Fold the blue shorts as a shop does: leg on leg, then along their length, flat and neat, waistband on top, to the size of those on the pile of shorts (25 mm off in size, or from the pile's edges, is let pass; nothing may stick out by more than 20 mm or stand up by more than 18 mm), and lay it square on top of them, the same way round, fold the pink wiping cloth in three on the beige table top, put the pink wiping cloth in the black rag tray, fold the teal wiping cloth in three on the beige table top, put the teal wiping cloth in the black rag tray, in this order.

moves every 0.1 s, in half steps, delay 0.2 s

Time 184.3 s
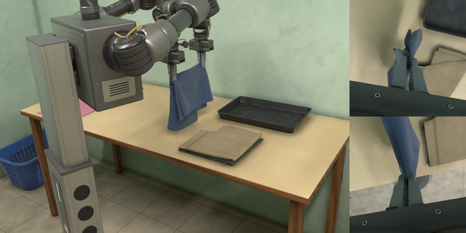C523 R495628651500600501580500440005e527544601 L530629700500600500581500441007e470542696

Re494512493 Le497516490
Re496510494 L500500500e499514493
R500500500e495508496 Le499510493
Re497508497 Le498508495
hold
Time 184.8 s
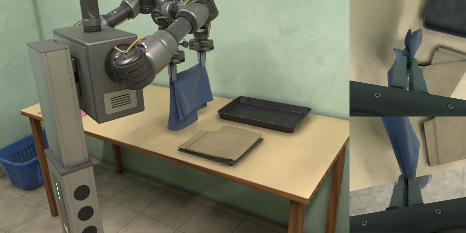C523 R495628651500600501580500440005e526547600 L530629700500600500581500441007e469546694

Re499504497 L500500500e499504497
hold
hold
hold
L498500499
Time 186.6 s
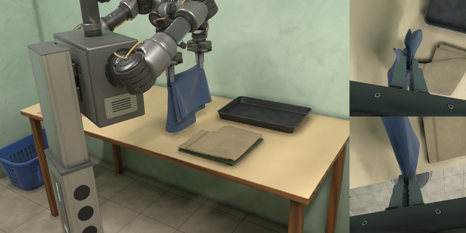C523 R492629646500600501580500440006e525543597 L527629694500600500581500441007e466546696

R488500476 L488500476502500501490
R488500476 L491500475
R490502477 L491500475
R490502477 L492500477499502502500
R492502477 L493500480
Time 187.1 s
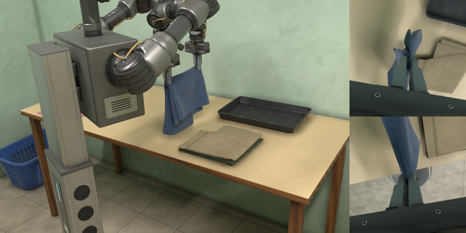C523 R489629641500600501580501440005e527542595 L524630689500600501581501441007e465545697

R493502480 L495500481
R497502481 L497500481502500501500
R499502482499500502500 L501500483
R501502483 L502502484
R502504486 L504502484
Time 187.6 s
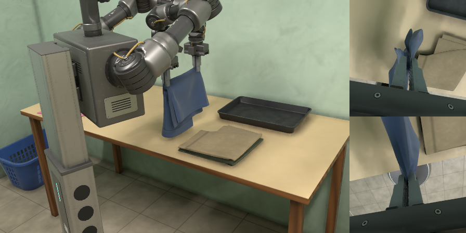C523 R488630635499600501580501441005e529542593 L523630684499600501581502441007e465545695

R503504486 L505502487
R506506485501500503500 L508506486501500503500
R511510483 L511510485
R515516480501500503500 L517516481
R517518479501500503500 L518518482502500501500
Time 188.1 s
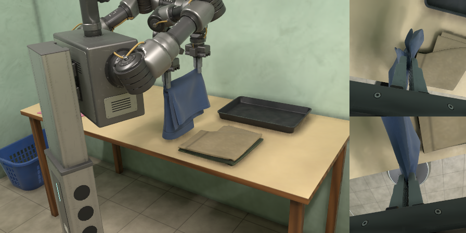C523 R490632632498600501581502441005e533543590 L525632680497600502581503441007e468546692

R518518482503502503500 L518520482503500503500
R518518482 L520518482
R520520482501500503500 L520520482503500503500
R520522482501500503500 L522522483
R522524483503500503500 L521524485504502502500
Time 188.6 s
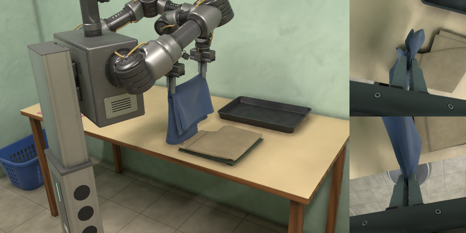C523 R494636628496600503580505441005e539548586 L530636676495600503581506441007e475550686

R522526483503500503500 L522524483504502502500
R523526481503500503500 L522526483503500503500
R521526481503500503500 L522526483503500503500
R520526482502500505500 L522526483503500503500
R522526483 L522526483503500503500
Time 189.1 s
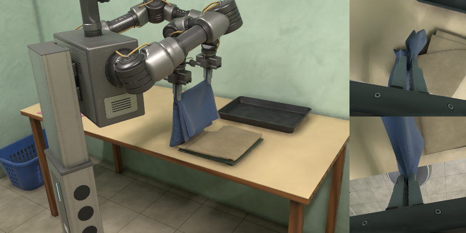C523 R500643623493600506580509441005e546554580 L536643672493600505580509441007e482556677

R522526483503500503500 L522524483503500503500
R520524482503500503500 L521524485503502503500
R519522484502502505500 L521522485503502503500
R519520484502500505500e518516471 L519522486505500504500
R517518485503500503500 L516518487
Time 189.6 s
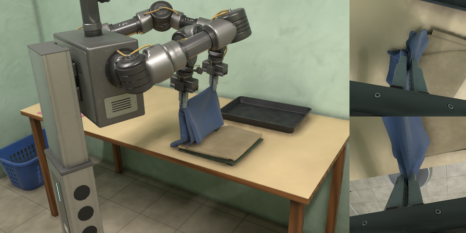C523 R506649619490599507580513441005e552560573 L541649668489599507580513441007e488563666

R514516486503500503500 L515516489503500503500
R511514489 L513514490503500503500
R510512491501500503500 L512512492
R509510493501500503500 L509510493504500502500
R507508494 L509506495
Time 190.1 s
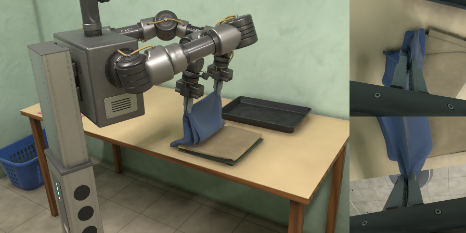C523 R509654616487599509580516442005e556564567 L545654665487599510580517442007e492571654

L503504497
R501500498
L499500502
hold
hold
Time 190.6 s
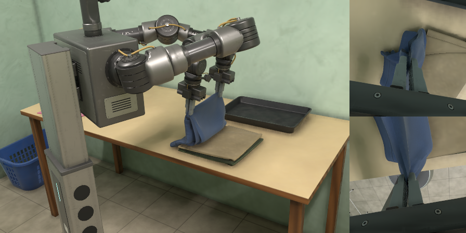C523 R511655616487599510579517442005e557565565 L546655664486598511580518442007e493573651

hold
hold
L498498499
R494500498 L494498498 B502500500
R490500494 L491498496 B505500500
R487500490 L486500492 B508500500
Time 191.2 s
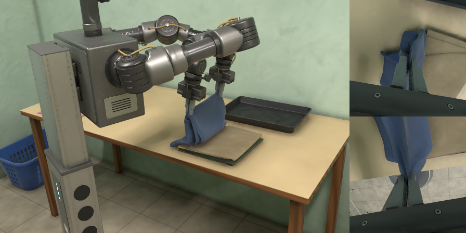C523 R511655616487599510579517442005e557565565 L546655664486598511580518442007e493573651

R483500489 L484502491 B510500500
R479500487 L481500488 B511500500
R476498486 L476498486 B513500500
R475498483 L472498484 B514500500
R473498482 L472500484 B516500500
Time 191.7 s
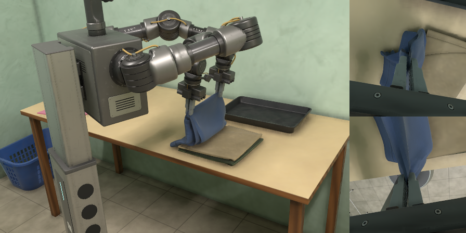C523 R510655616487599510579517442005e561565569 L546655664486598511580517442007e496568661

R473500482 L473500482 B516500500
R473500482 L473500482e491482522 B516500500
R473500482 L473500482e492484519 B515500500
R473498482 L473498482 B515500500
R476498484 L476498486 B513500500
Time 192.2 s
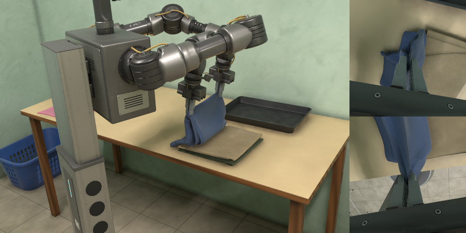C523 R511655616487599510579517442005e566565576 L546655664486598511580518442007e500564672

R479500487 L479500487 B511500500
R483500489501500503500 L482500491 B509500500
R485500489 L486498492 B508500500
R490498494 L492498494 B505500500
hold
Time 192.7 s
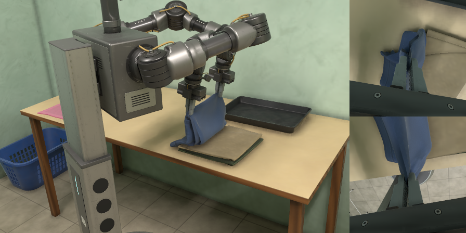C523 R511655616486598510579517442005e571565581 L546655664486598511580517442007e503563679

L497498501
L495498502 B500500499
R497500501 B500500497
L499500502 B500500495
R499500502 L498500504 B500500494
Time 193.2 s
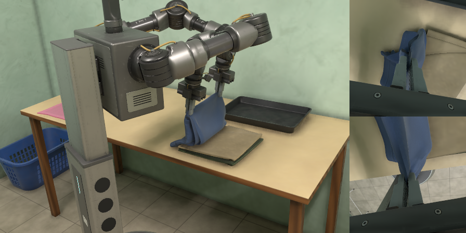C523 R510654616486598510579518442005e571565582 L546654664486598511580517442007e504562680

R497498501500498500500 L496498505 B501500493
R496498505 L493498508500498500500 B501500491
R495500507500498500500 L491500511500496500500 B500500490
R496500509500496500500 L492500514 B500500489
R494500508500496500500 L489500515500496500500 B500500488
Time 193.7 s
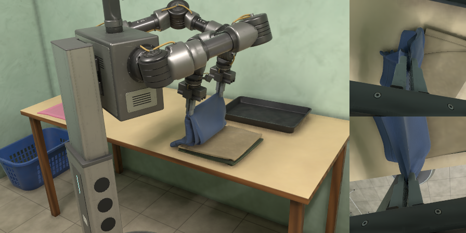C523 R511655615486598511578517440005e570565579 L547654663486598511579517441007e506562680

R494498510500496500500e493492512 L487498516500496500500 B500500487
R494500510500496500500 L486500518500496500500 B500500486
R493498512500494500500 L485498520500496500500 B500500484
R492500514499494502500 L485500522500494500500 B500500483
R493500517499494502500 L484500524502494501500 B500500482
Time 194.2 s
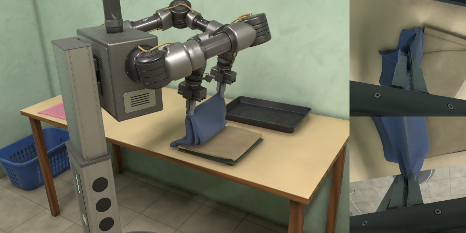C523 R511655614487599511578517440005e568564576 L548655662487599511578517440007e508562682

R493500517499494502500 L480500527502494501500 B501500481
R492498519500494500500 L480498528500494500500 B501500481
R490498520500492500500 L479498530500492500500 B500500480
R490498520500492500500 L478500532500492500500 B500500479
R490500520500492500500 L476500531500492500500 B500500478
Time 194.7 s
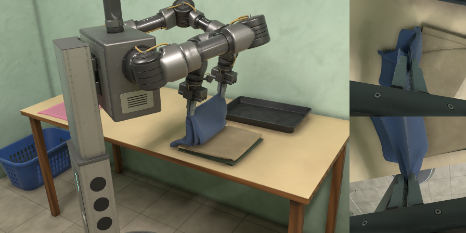C523 R512655614486599511577517439005e566565571 L549655661487598511577517439007e512561685

R490500520500492500500 L476498531500492500500 B500500477
R491500522500492500500 L476500533499492502500 B500500476
R491498522500492500500 L475498535500490500500 B501500476
R488500523499490502500 L474500537500490500500 B501500476
R489500526499490502500 L475500540502490501500e480492539 B500500475
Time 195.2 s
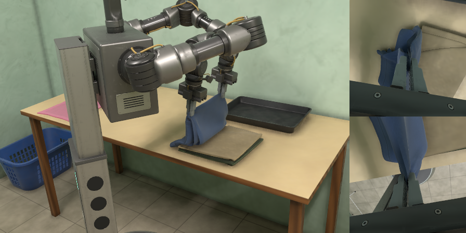C523 R512655613487599511577517438005e562565566 L549655660487598511577517439007e517561689

R488500525500490500500 L473500541501490503500e480492537 B500500475
R488498525502490501500 L471498538500490500500 B500500475
R488498525502490501500 L471498540500490500500 B500500475
R489498526500490500500 L473500541500490500500 B500500474
R489498526500490500500 L473498541502490501500 B501500474
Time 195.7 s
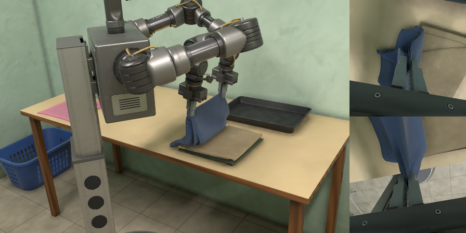C523 R512655613486598511577517438005e558566561 L549655660487599511577517439007e521560693

R489500526500490500500 L473498541502490501500 B501500474
R489500526500490500500 L473500541500490500500 B500500475
R487500527500490500500 L473500541500490500500 B500500475
R487498527499490502500 L470498542500490500500 B500500474
R488498525499490502500 L470498542500490500500 B500500475
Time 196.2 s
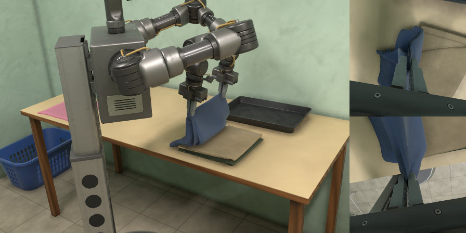C523 R512655613487599511577517438005e552566557 L549655660487598511577517439007e526561696

R490500524500490500500 L473500541500490500500 B500500475
R489500526500488500500 L473500541502490501500 B501500475
R489500526500490500500 L473498541502490501500 B501500476
R488498525500490500500 L473498539502490501500 B500500477
R488498525500490500500e489492528 L473500539500490500500e475496540 B500500477
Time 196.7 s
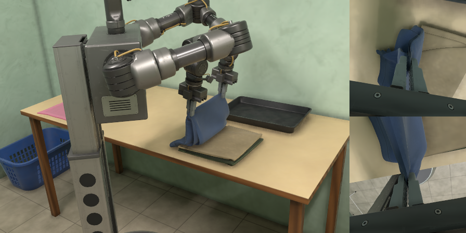C523 R512655613487599511577517439005e547566554 L549655660487598511577517438007e530561699

R488498525500490500500 L473500539500490500500 B500500478
R490500524500492500500 L474498537500490500500 B500500479
R491500522499492502500 L475500535500492500500 B500500480
R489500521499492502500 L477500534500492500500 B501500480
R489500521500490500500 L477500534502492501500 B501500481
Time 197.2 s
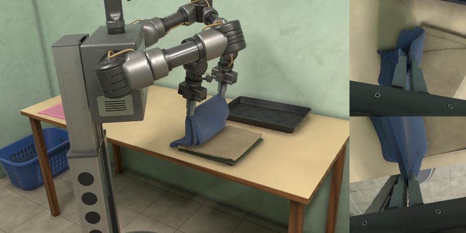C523 R512655613487599510577517439005e542565553 L548655660487599511578517439007e533561702

R492500520500492500500 L478498532502492501500 B500500482
R492498519502492501500 L479498530500492500500 B500500483
R491498518502492501500 L480498528500492500500 B500500484
R491500518500494500500 L480500527500494500500 B500500486
R491500516499494502500 L483500525502494501500 B500500487
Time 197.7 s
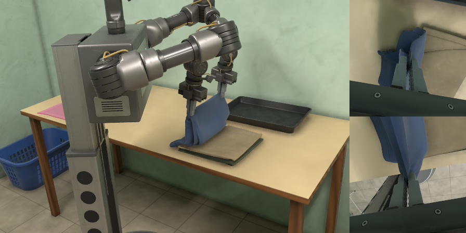C523 R512654614486598511578517439005e538565551 L548655661487599511578517440007e536562704

R492500514500494500500 L483500525502494501500 B500500488
R495500513500494500500 L485498522500494500500 B500500489
R493500512500494500500 L485498520500496500500 B500500490
R494498510 L486498518500496500500 B500500491
R494498510500496500500 L489500517502496501500 B500500493
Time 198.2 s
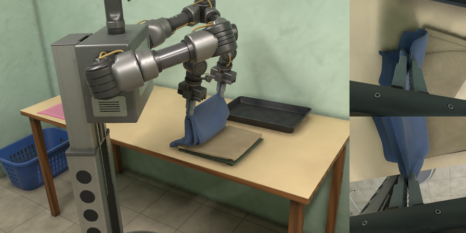C523 R511655615486598511578517440005e535565551 L547655662487599511579517441007e536562706

R497500507 L489500515 B500500494
R497500507499496502500 L493500512500498500500 B500500495
R498500506 L494498510500498500500
R496500505500498500500 L494498508500498500500 B500500498
R497500503 L495498507500498500500
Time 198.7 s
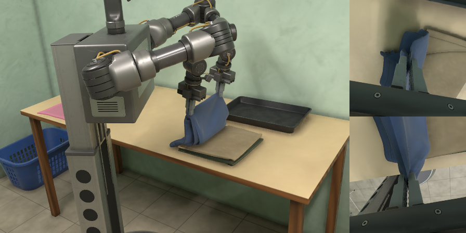C523 R511655615486598510579518441005e533565552 L547655663486598511579517441007e536563708

R497500503 L496500505
hold
L499500502
R500498500 L499498502
hold
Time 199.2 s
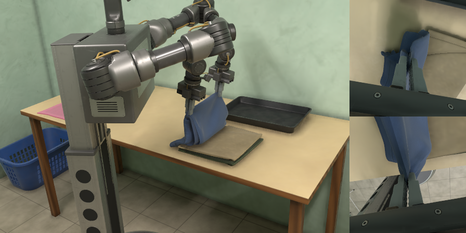C523 R510655616486599510579517441005e533565553 L546655664486598510579517442007e535563709

hold
R498500499500498500500
hold
hold
R503502497 L503502497502500501509
R507506494501500503508 L507506494502500501508e510492487
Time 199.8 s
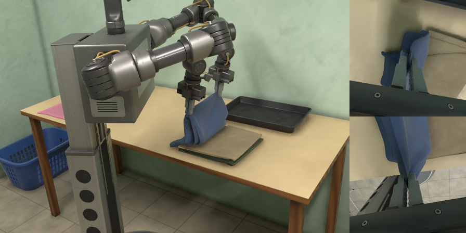C523 R510655616486599510580517442005e533565553 L546655665486598510579517442007e535563709

R511510489 L510510491e512490481
R514512486501500503507 L515512489502500501506e515490478
R517514485501500503500 L519514486501500503500e519498475
R519516486503500503490 L519516486503500503490
R521520485503500503500 L521518485503500503500
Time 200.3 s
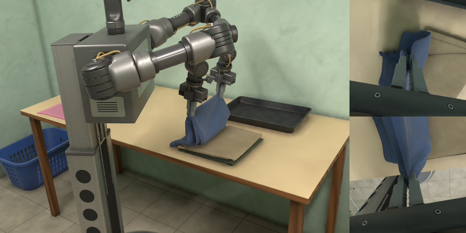C523 R513657614485598511580519442006e534567550 L548657663485598511579519442007e538562704

R523520481503500503500 L522518483503500503500
R523520481502500505500 L523520481503500503500
R523520481 L523520481503500503500
R522522483502500505500 L522520483503500503500
R522522483 L522520483503500503500
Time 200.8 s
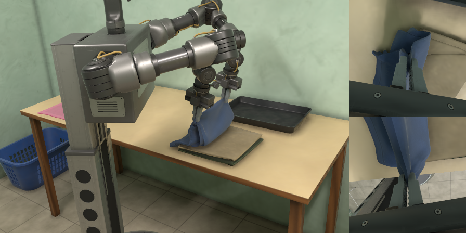C523 R519662610482597513579523443005e537571544 L553662659482597513579523443007e544565696

R523520481503502503500 L522520483503500503500
R523520481503500503500 L525520482503500503500
R520520482505500504500 L522520483503500503500
R522522483502500505500 L522520483503500503500
R522520483502500505500 L522522483503500503500
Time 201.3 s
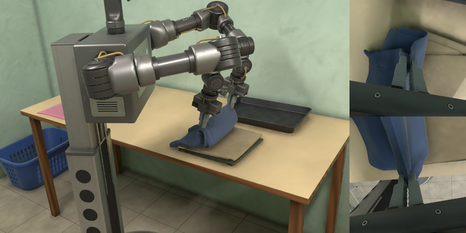C523 R524667606479596515578526444005e539576538 L559667654478596516578527443007e550569688

R522520483502500505500 L524522484503500503500
R522522483505500504500 L522520483503500503500
R522522483505500504500 L522520483505500504500
R520520482503500503500 L522520483505500504500
R520520482502502505500 L522520483503500503500
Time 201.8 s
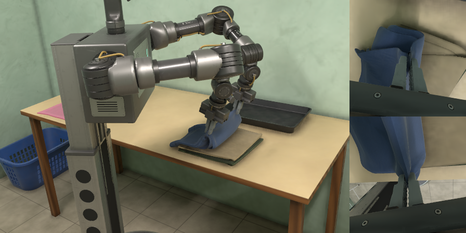C523 R530673602475595518577531444005e540580533 L565672650475595518577531444007e554573678

R522520483502500505500 L521520485503500503500
R521520485503500503500 L521520485503500503500
R519520484503500503500 L519520484503500503500
R519520484503500503500 L521520485503502503500
R519520484502500505500 L519520484503502503500
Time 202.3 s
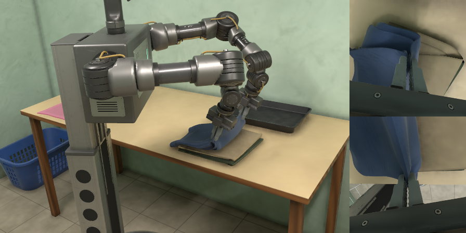C523 R536678598472594520576535445005e540584530 L571678646472594520576535445007e557578668

R519520484502500505500 L521520485503500503500
R519518486504500506500 L521518487503500503500
R519516486 L518518488503500503500
R517516485 L517514485503500503500
R517516485502500501500 L516514487
